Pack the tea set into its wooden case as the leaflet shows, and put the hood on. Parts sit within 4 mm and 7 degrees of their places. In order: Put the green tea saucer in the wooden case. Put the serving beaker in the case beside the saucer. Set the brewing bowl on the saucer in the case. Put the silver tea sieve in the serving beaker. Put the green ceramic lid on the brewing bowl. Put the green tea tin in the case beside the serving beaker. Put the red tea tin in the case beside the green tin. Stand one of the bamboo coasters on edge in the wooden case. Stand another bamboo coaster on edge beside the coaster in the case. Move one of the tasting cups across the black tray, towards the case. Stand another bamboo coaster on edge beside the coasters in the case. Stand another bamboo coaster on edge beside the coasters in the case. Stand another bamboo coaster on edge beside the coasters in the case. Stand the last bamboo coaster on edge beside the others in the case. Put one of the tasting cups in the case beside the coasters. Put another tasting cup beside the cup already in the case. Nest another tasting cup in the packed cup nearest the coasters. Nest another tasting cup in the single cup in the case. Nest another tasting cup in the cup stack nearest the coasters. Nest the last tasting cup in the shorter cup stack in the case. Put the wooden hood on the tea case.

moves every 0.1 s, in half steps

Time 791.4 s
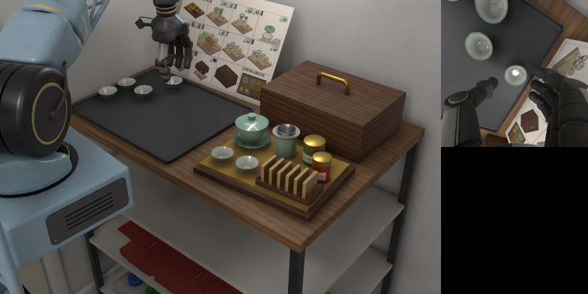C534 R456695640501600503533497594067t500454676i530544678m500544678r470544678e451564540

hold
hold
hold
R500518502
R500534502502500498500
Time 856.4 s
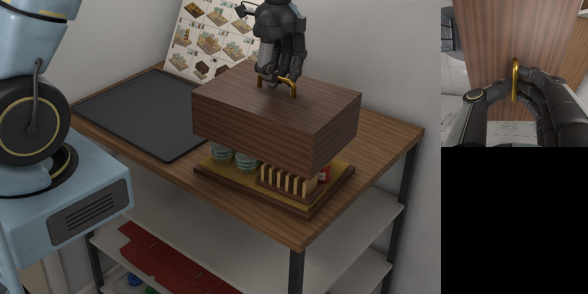C534 R527649530501600501560499580004t500485675i530512678m500513677r470513678e470499467

R500542500
R500542500
R500542500
R498544500
R498542500
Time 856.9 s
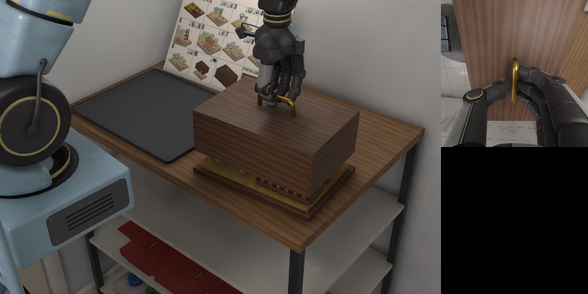C534 R527661530501600502560498580004t500485675i530512678m500513677r470513678e476504472

R500534500
R500524498
R500512498
hold
hold
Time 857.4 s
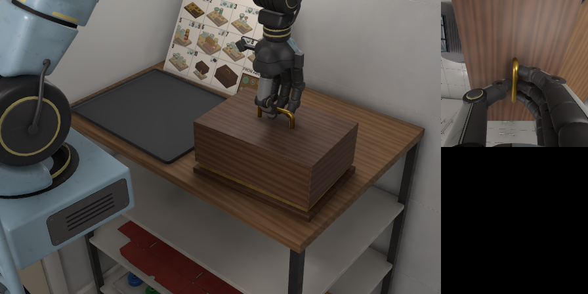C534 R527668530501600502560498580004t500485675i530512678m500513677r470513678e479507475

hold
hold
R498502500500500498500
R496506499
R498510500500500498500
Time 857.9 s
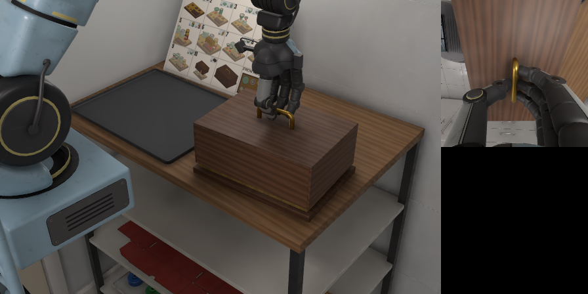C534 R527669530502600502560497580004t500485675i530512678m500513677r470513678e479507476

R500510498
R500510498
R498508500
R498504500
hold
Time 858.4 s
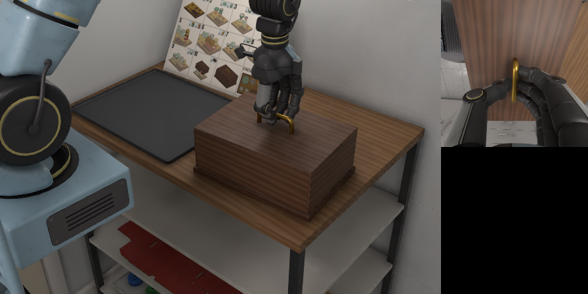C534 R527672530502600502560497580004t500485675i530512678m500513677r470513678e480509477

hold
R500502500t500511496i500494498m500494498r500493497
Rt500499500i500499500m500499500r500499500
Ri500501500m500501500r500501500
Rt500499500
Ri500501500m500501500r500501500
Rt500499500i500502500m500502500r500502500
Rt500495500i500505500m500505500r500506500
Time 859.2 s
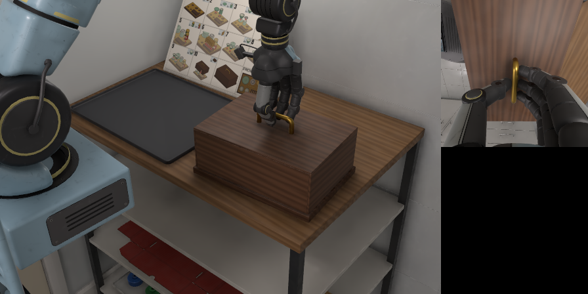C534 R527672530502600502560497580008t500483675i530513679m500514678r470514678e480509478

Rt500489500i500510500m500509500r500509500
Rt500488500i500512500m500511500r500511500
Rt500487500i500513499m500512500r500511500
Rt500488500i500512499m500512500r500512499
Rt500490500i500510500m500510500r500510500
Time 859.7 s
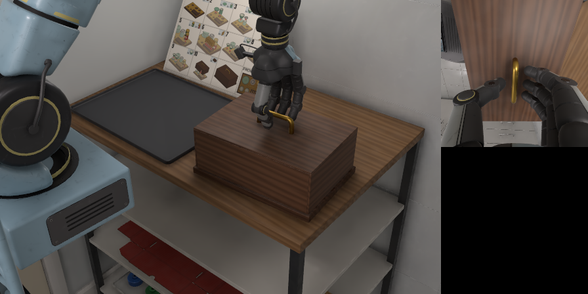C534 R527672530502600502560497580034t500470676i530527678m500527678r470527678e480509478

Rt500494500
hold
hold
hold
R500488498
R500466498
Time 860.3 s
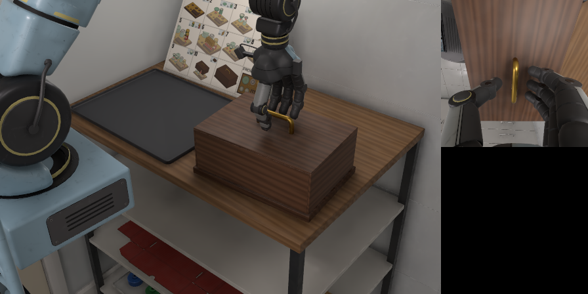C534 R527672530502600502560497580050t500462676i530535678m500535678r470535678e480508477

R500444500
R498428500
R500422500
R500424498
R500438498
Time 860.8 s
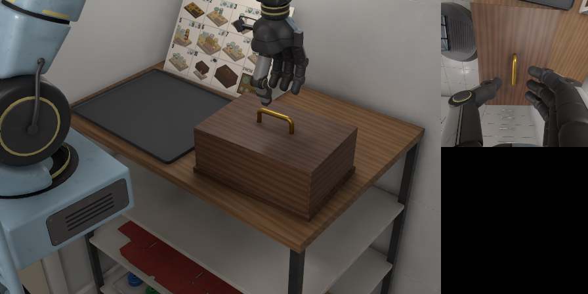C534 R527654530503600502560496580050t500462676i530535678m500535678r470535678e471500469

R500454500
R500472502
hold
hold
hold
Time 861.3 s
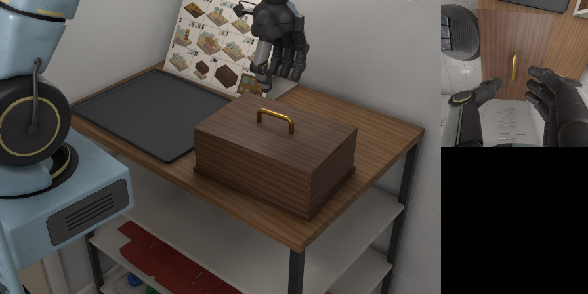C534 R527647530502600502560497580050t500462676i530535678m500535678r470535678e468498466

hold
hold
hold
hold
hold
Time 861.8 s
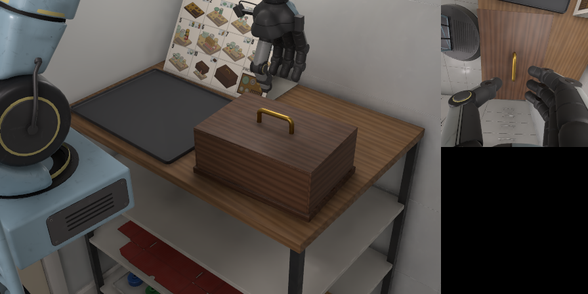C534 R527647530502600502560497580050t500462676i530535678m500535678r470535678e468498466

hold
hold
hold
hold
hold
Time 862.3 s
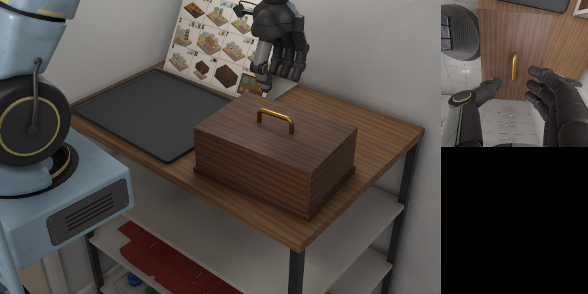C534 R527647530502600502560497580050t500462676i530535678m500535678r470535678e468498466

done
